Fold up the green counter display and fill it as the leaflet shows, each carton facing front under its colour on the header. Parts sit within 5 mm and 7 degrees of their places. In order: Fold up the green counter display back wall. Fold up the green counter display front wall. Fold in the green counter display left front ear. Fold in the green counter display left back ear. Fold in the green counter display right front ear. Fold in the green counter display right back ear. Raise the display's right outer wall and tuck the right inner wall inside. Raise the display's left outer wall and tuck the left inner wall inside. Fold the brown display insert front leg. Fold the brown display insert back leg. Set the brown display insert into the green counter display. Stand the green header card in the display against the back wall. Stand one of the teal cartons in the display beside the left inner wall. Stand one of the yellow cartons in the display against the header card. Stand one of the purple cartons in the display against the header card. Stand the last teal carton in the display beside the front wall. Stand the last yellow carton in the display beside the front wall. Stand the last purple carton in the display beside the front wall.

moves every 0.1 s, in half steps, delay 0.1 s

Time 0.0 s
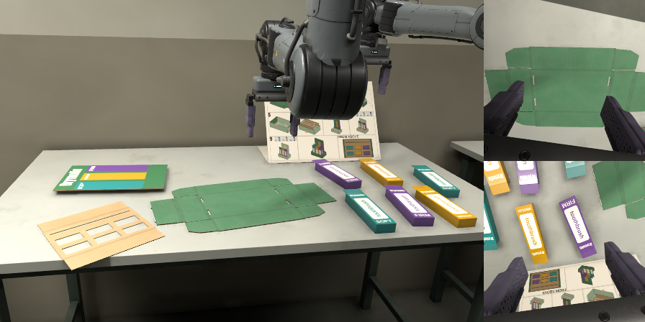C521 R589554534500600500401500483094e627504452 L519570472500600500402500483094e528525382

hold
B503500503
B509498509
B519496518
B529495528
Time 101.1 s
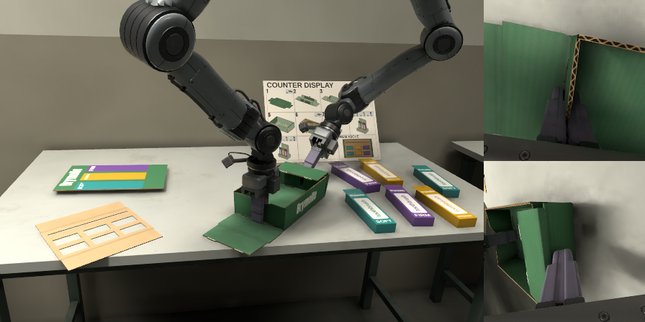C521 R548610519448568448528571564000e638515536 L514624467501600501557498582006e466513415

R494482487501500504540
R492488484504500499529
R489496480509502495513
R485502482519504487500e507496458
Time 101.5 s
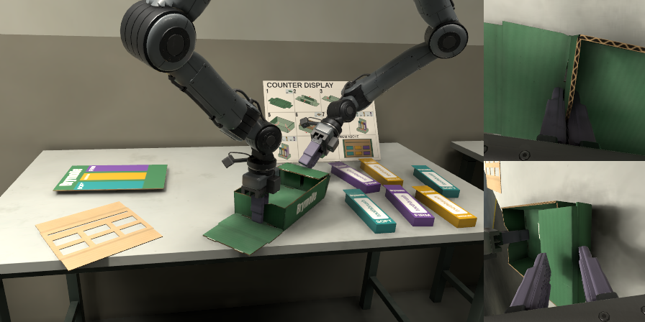C521 R546607517446567450527570566044e640514533 L514624467501600501557499582006e466513415

R486502484524506484493
R492502490523506488500
R497504497519506494500
R497504499517506494500
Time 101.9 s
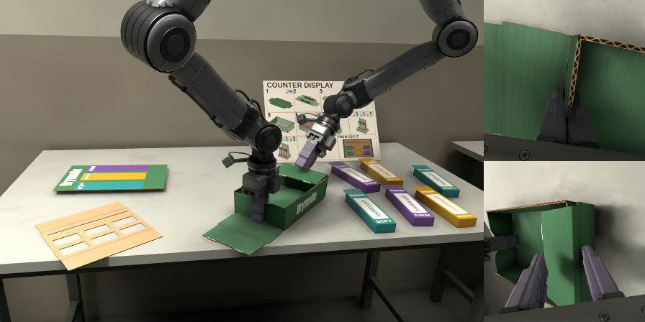C521 R544607514451579464536556575044e642512524 L514624467501600501557499582006e466513415

R493504498520506496500
R486506503527506499500
R483508506530506503504
R484508508528508503500e497496480
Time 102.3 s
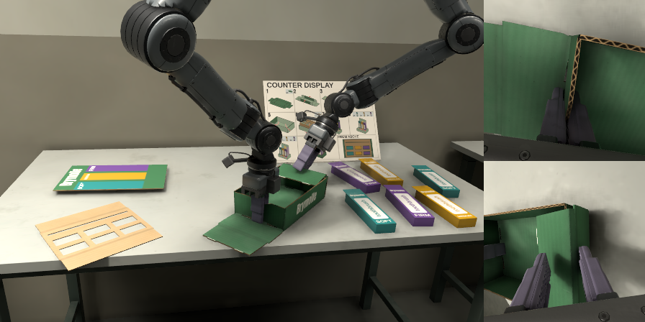C521 R542608514451585481540542581037e643510517 L514624467501600501557499582006e466513415

R487508506524508503500e496502499
R487508506520506502500e495506510
R489508506519506500500e491510511
R489510506519506500500e486512509
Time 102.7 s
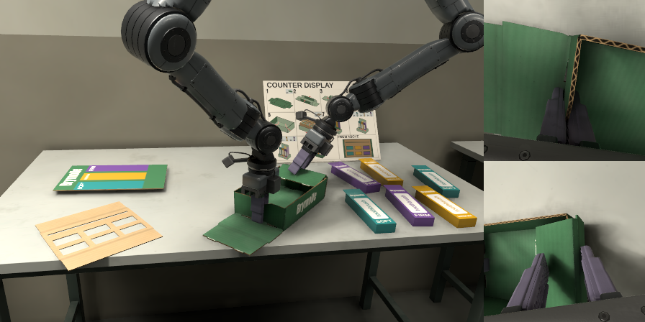C521 R540610515449586498544528585041e642511518 L513624467500600500557500582006e466513415

R489510506518508503500e484514508
R491512503518508503500e481514506
R492514503520508502500e475518502
R491520505526512502500e465522490
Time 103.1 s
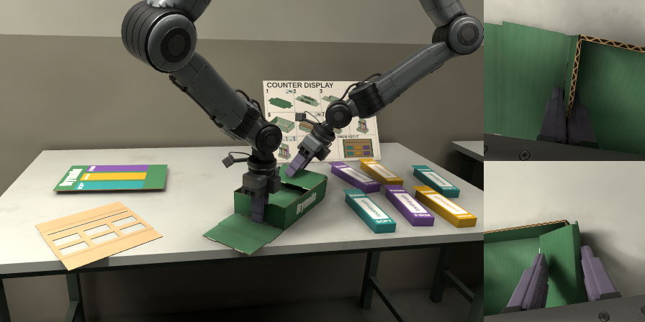C521 R538612516449585513549517585041e637514519 L513624467500600500557500582006e466513415

R492520509529514505490e458524482
R497512511527512506491e464518487
R502506512521510506481e472514492
R504504511511506503500e485508499
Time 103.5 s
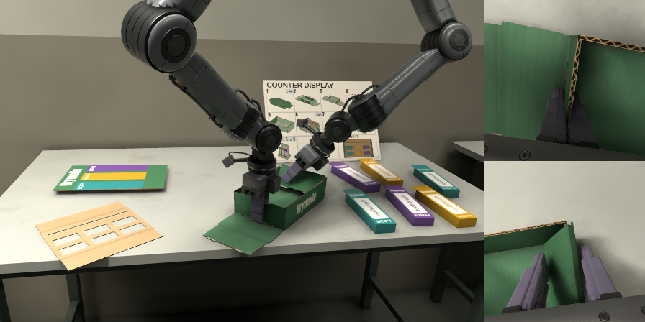C521 R537615517448578533556502583041e630518517 L513624467500600500557500583006e466513415

R505504509504502501460
R505504509
R504502507
hold
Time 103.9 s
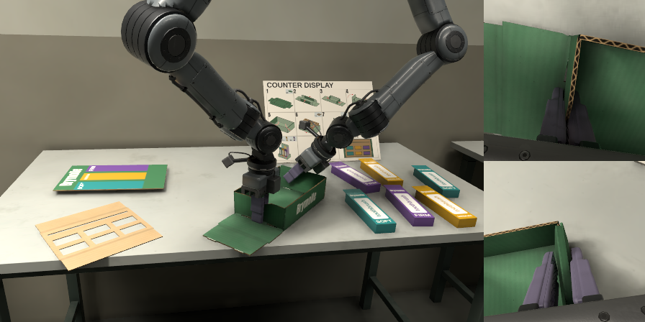C521 R537616519448577537558500582013e630519517 L513624467500600500557500582006e466513415

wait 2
R501504504500500500497
R499508504
R499512504 L496512499500500500500
R499514504
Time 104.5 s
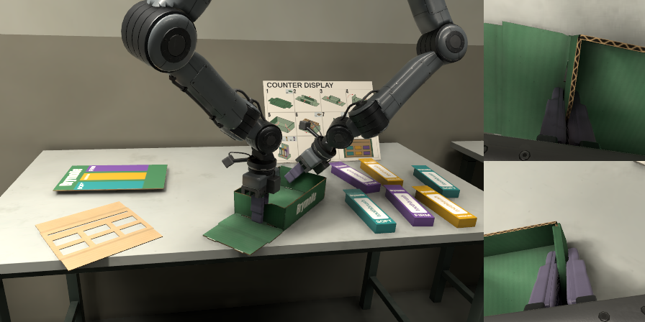C521 R537616519448577537558500582013e629519517 L513624467500600500557500582006e466513415

R499518504500500500507
R499522504
R499522504499500498500
R501524504
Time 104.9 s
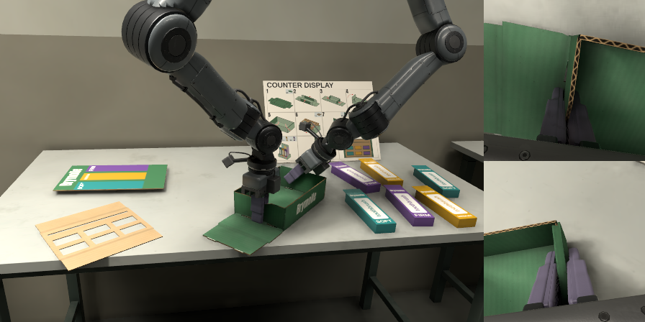C521 R537617519447576537557500582014e629519517 L513624467500600500557500582006e466513415

R501526504
R499528504501500502507
R499530504
R499528504
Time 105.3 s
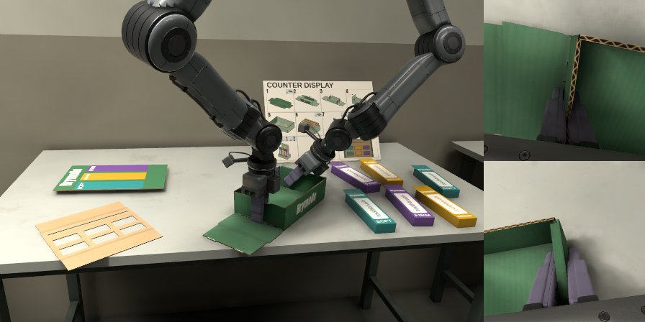C521 R537619519449578536557500582014e628520517 L513624467500600500557500582006e466513415

hold
hold
R498524507
hold
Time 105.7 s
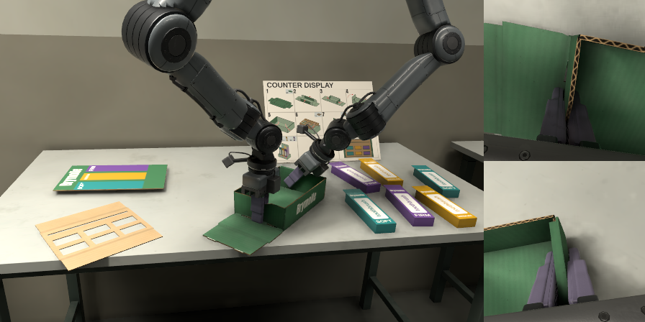C521 R538620519450580535558500582014e628520518 L513624467500600500557500582006e466513415

hold
R498524507507500508516
hold
hold
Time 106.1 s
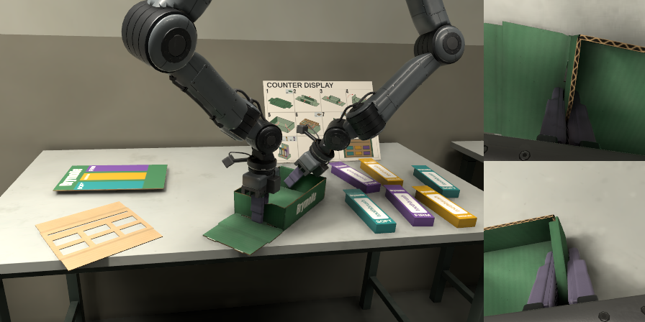C521 R538620519451580535558500582014e628520517 L513624467500600500557500582006e466513415

hold
hold
hold
hold
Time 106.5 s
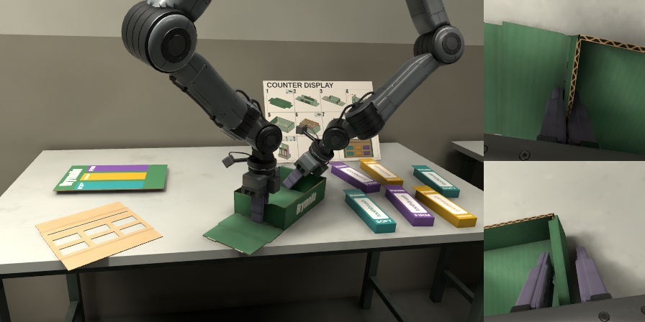C521 R538620519452581533558501582030e628520518 L513624467500600500557500582006e466513415

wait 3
R496516508
R496506508
R496492508
R498474507507500508500e510496511
R501464502503500503500e515496525
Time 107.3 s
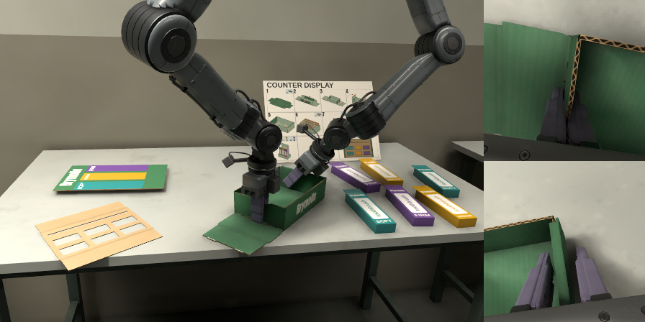C521 R538618519450579535558500582030e629519519 L513624467500600500557500582006e466514415

R502474499501500502500e508496518
hold
hold
hold
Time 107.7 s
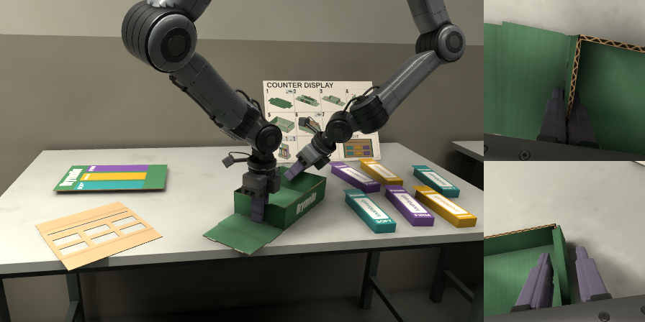C521 R538614519450579535558500582030e630519521 L513624467500600500557500582006e466513415

L497506499
L497502499500500500528
hold
L497500499
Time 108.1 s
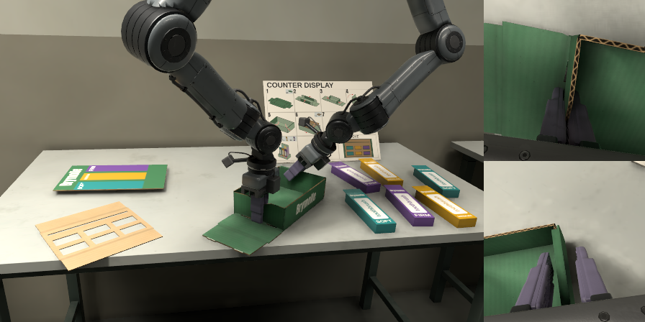C521 R538614519450579535558500582030e630519521 L513624467500600500557500582006e466513415

hold
hold
hold
hold
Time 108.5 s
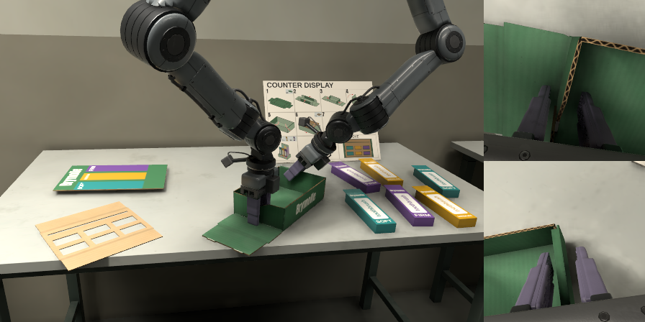C521 R538614519450579535558500582030e630519521 L513624467500600500557500582034e466513415

hold
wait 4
L500500500
L500486500
L500468500
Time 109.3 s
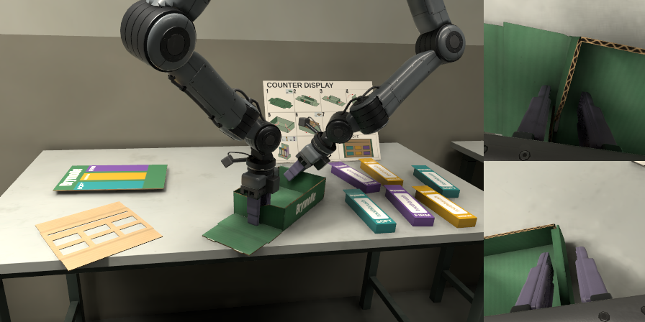C521 R538614519450579535558500582030e630519521 L513623467500600500557500582034e466513414

L499444498
L497424497500500500465
L490426489
L479440475502500499500
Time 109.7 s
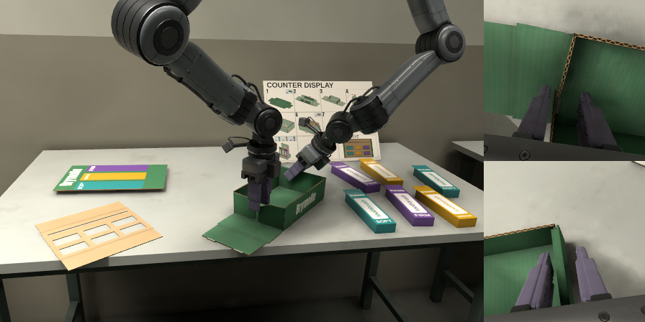C521 R538614519450579535558500582030e630519521 L513610466500600501557499582034e463508408

L466462454
L455482435
L449500428501502497500
R500500500 L449514428
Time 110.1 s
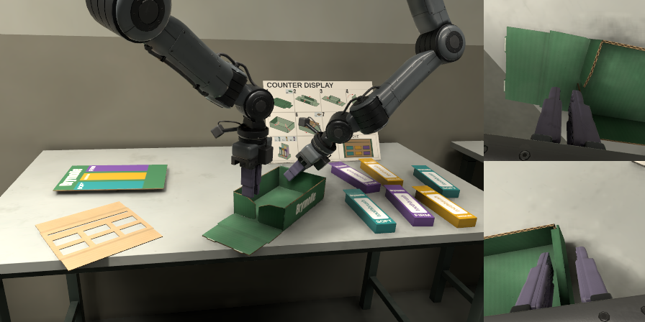C521 R538614519450579535558500582030e630519521 L504603455501600501557499582000e456496397

L448524433
L452530438502500499500
L455546446
L460560456
